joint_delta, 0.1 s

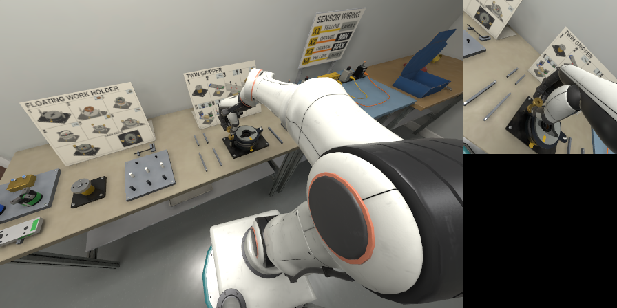R joints 8 -12 124 15 44 -55, 537 14 989, 0 0 -100, 95 33 0, 19, tips 21 45 177, 33 86 179, 9 84 178, -14 61 80, -31 59 72. Torso joints 418. Base. Camera 14 138 1478, 60 -15 -78, -24 -97 0

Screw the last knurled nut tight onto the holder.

R501500500502501498485t502514496i498490497m500496498r500500500l501500501 B509444500
